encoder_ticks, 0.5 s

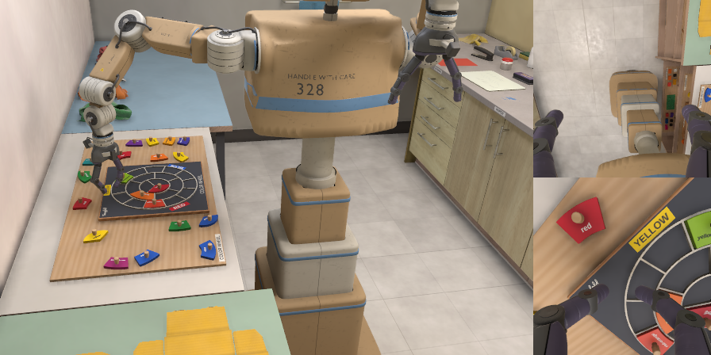R joints 80 130 -127 95 -44 3 -81, -57 -633 77, 0 0 -100, -70 71 0, 28, tips 0 -23 146, 0 22 147. L joints 157 -8 -146 75 -37 78 -92, 394 108 508, 0 0 -100, 0 -100 0, 126, tips 0 75 146, 0 -74 147. Torso joints 557. Base. Camera 1381 -420 897, -86 16 -49, 17 98 3
2962,3529,601,3130,1543,2085,1131,28,0,-23,146,0,22,147,3830,1958,392,2904,1629,2938,1005,126,0,75,146,0,-74,147,557,0,0,2048

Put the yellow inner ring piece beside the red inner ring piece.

3077,3311,642,3043,1410,2062,1542,28,0,-22,146,0,22,147,3833,1959,390,2904,1630,2941,1004,126,0,75,146,0,-74,147,555,0,0,2048
